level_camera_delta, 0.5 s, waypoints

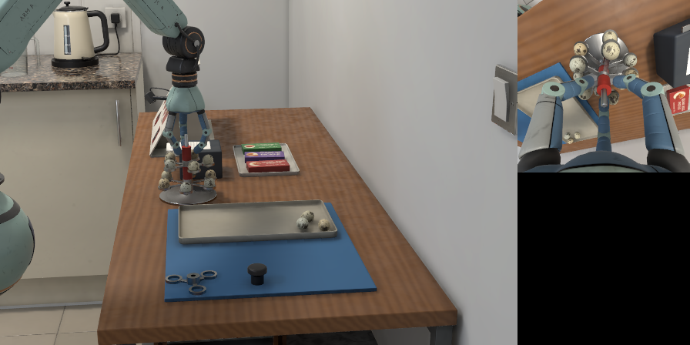R -177 511 1833, -1 100 1, 73 0 68, 34, tips 0 -25 147, 21 12 146, -21 13 147. Base. Camera 637, 0 30 95, 100 1 0

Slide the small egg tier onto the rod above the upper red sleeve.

R501431495499500499502t500499500i501501501m499500500 B500500500
